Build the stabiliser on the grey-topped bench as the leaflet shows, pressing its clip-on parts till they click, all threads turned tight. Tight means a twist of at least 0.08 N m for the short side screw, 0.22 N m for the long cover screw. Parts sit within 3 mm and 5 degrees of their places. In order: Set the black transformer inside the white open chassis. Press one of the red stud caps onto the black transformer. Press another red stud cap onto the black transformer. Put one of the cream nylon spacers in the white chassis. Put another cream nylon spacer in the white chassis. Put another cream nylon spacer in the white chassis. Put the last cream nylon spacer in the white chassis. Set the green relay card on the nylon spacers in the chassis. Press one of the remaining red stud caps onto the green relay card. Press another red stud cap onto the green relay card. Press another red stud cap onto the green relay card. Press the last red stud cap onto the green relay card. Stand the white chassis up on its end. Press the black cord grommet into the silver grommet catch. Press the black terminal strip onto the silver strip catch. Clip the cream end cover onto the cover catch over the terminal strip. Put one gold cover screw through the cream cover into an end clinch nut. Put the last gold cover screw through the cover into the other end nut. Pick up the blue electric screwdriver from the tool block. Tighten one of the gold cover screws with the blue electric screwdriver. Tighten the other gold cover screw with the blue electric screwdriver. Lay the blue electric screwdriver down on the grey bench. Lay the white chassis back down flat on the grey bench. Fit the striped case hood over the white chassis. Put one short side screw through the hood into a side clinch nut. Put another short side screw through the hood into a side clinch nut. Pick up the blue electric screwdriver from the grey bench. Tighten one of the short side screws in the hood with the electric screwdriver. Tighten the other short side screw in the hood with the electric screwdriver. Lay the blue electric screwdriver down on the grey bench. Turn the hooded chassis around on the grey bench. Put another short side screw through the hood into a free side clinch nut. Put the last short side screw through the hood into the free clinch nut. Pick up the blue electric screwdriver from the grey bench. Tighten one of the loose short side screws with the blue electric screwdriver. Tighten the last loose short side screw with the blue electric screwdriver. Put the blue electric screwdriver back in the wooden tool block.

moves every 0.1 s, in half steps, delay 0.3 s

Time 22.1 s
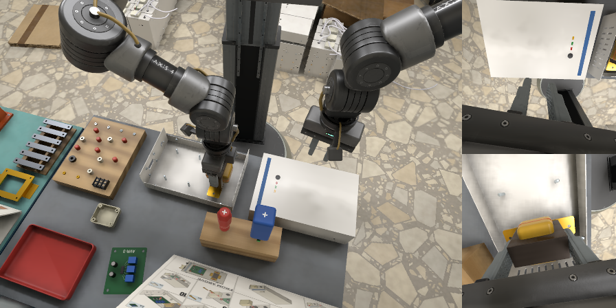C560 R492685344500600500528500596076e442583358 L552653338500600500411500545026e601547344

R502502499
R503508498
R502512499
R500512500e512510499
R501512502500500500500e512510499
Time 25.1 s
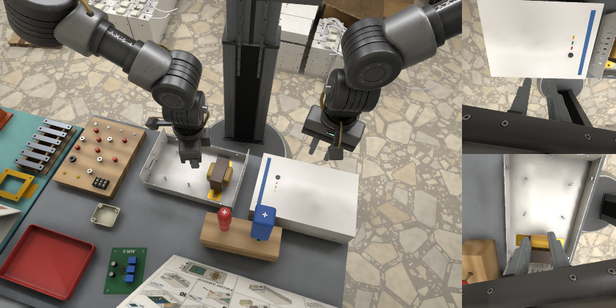C560 R473673347500600500489500599029e426571359 L552653339500600500411500545026e601547344

R388500520500432500500e403500553
R388502520500434500500e403508561
R385502520500432500500e408510564
R391506521500434500500e418516568
R400512517500440500500e432518563
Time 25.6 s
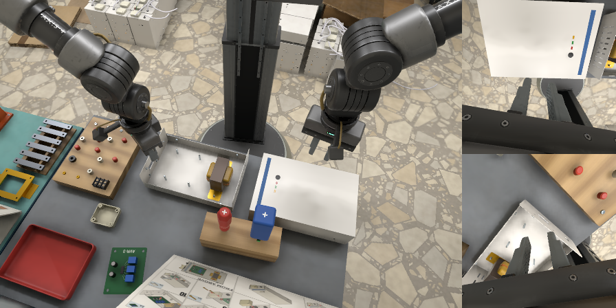C560 R444673351500600500434500575029e401566369 L552653339500600500411500545026e601546344

R424528513500454500500
R452542508498468501500
R475550505498482501500
R489546502
R497528499501498502500
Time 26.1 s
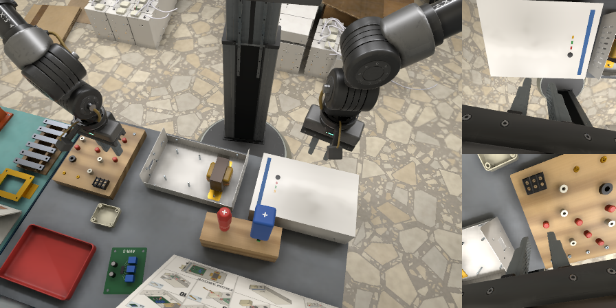C560 R419677355501600500406501534029e381570385 L552652339500600500411500545026e601547344

hold
hold
hold
hold
R498520501e497520507
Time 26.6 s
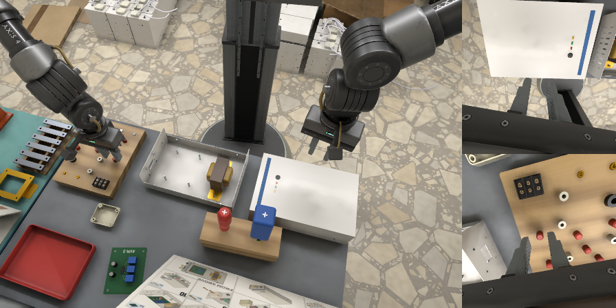C560 R416685356500600500404500528029e381576386 L552653339500600500411500545026e601547344

R499536503497502499472e496540512
R499532506
hold
hold
hold
